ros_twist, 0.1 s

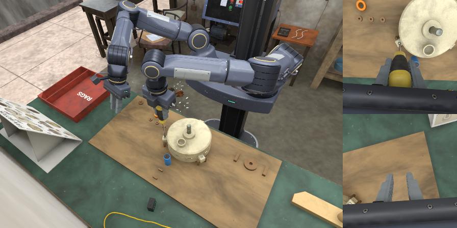R 570 -289 1046, 34 -6 -94, -17 -99 0, 24. L 516 -94 1072, 0 0 -100, 5 100 0, 29. Base. Camera 917 270 1673, -52 -41 -75, -56 83 -7

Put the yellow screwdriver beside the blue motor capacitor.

right_twist: {linear: {x: 0.000, y: 0.000, z: 0.000}, angular: {x: 0.00, y: 0.00, z: 0.00}}
right_gripper: {position: 0.024}
left_twist: {linear: {x: 0.000, y: 0.000, z: 0.000}, angular: {x: 0.00, y: 0.00, z: 0.00}}
left_gripper: {position: 0.000}
cmd_vel: {linear: {x: 0.000, y: 0.000}, angular: {z: 0.00}}
